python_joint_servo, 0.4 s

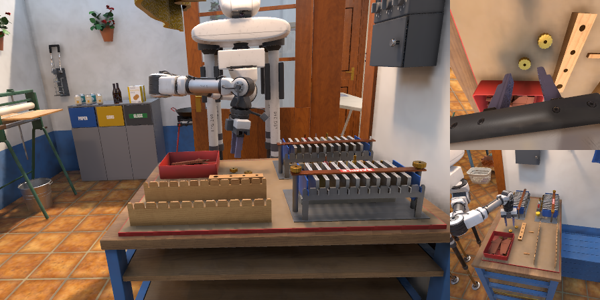R joints 68 98 -85 135 93 -95 -39, 587 -31 86, 4 -15 -99, 96 28 0, 42. Torso joints 682. Base. Camera 1578 -3 391, -96 -6 -29, -5 100 -5
arm.servo_j([1.187, 1.703, -1.482, 2.360, 1.629, -1.658, -0.685])
arm.gripper.move(0.042)
torso.move(0.682)
base.move(0.000, 0.000, 0.000)

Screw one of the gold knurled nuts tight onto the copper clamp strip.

arm.servo_j([1.187, 1.705, -1.494, 2.362, 1.621, -1.649, -0.683])
